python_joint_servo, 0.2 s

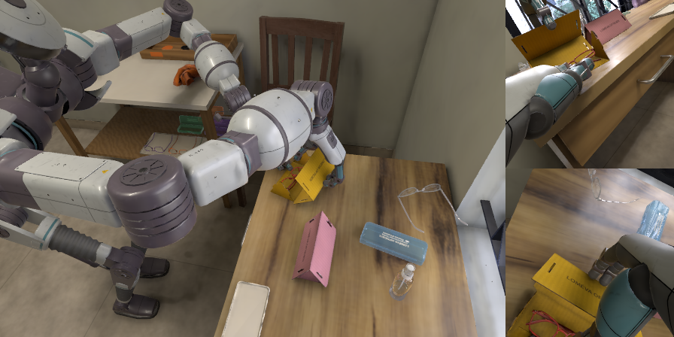R joints 134 22 -103 82 88 -80 87, 825 13 847, -39 20 -90, 80 -41 -44, 90, tips 21 6 153, 29 116 154, 5 116 154. L joints 120 66 -113 118 66 -12 22, 654 159 709, 8 -34 -94, -71 65 -29, 33, tips 73 -128 91, 37 -178 119, 6 -187 129. Torso joints 292. Base. Camera 766 -667 1548, -12 69 -71, 99 8 -10
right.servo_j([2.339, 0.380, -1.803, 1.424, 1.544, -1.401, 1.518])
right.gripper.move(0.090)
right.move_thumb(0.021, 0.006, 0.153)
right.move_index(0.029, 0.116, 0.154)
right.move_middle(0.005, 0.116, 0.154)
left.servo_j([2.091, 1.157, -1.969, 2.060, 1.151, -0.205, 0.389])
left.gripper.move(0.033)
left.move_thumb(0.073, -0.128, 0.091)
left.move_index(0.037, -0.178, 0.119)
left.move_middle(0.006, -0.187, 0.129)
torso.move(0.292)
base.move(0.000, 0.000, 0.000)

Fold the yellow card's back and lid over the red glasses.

right.servo_j([2.361, 0.379, -1.817, 1.483, 1.538, -1.397, 1.567])
right.gripper.move(0.092)
right.move_thumb(0.021, 0.001, 0.153)
right.move_index(0.030, 0.114, 0.155)
right.move_middle(0.006, 0.114, 0.155)
left.servo_j([2.150, 1.118, -2.020, 2.042, 1.249, -0.275, 0.355])
left.gripper.move(0.019)
left.move_thumb(0.072, -0.128, 0.091)
left.move_index(0.037, -0.177, 0.119)
left.move_middle(0.002, -0.171, 0.143)
torso.move(0.289)
